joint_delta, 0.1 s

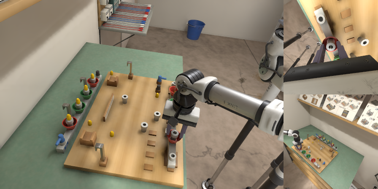R joints -93 100 97 137 88 78 -125, 538 141 95, 0 0 -100, 99 -14 0, 36. Torso joints 653. Base. Camera 638 628 652, 5 -77 -64, -99 -14 9

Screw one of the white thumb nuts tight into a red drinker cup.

R500504502500499496235500
